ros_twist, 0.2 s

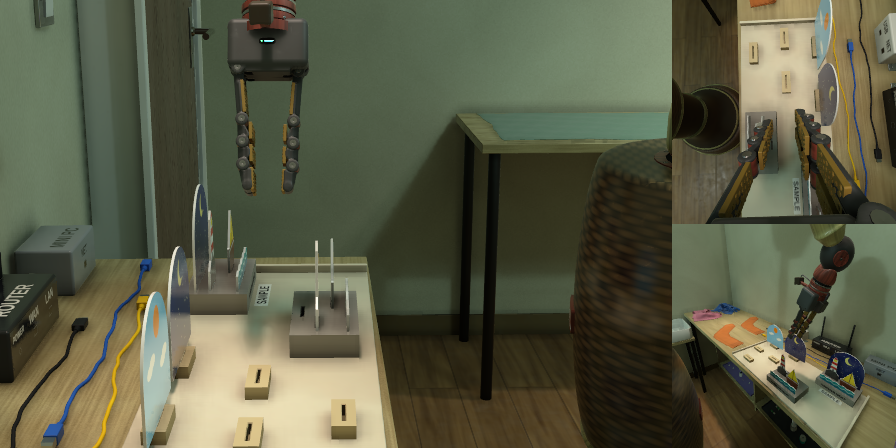R 547 42 964, -9 38 -92, 97 22 0, 30. Camera 224 1126 1208, 21 -94 -26, -98 -22 0

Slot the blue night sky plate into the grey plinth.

twist: {linear: {x: 0.188, y: 0.135, z: -0.014}, angular: {x: 0.02, y: 0.01, z: 0.01}}
gripper: {position: 0.030}
